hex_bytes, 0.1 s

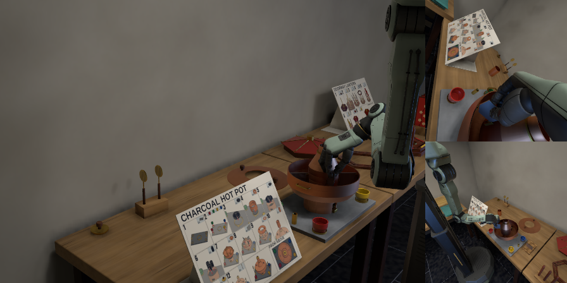R 442 665 1561, -9 98 19, -99 -7 -7, 0, tips 19 47 148, 30 63 150, 7 64 149, -13 52 67. Base. Camera 872, 1 34 94, 100 -2 0

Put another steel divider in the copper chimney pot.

8027F9824800800800FF0800800800800800800800800800800800800800800800
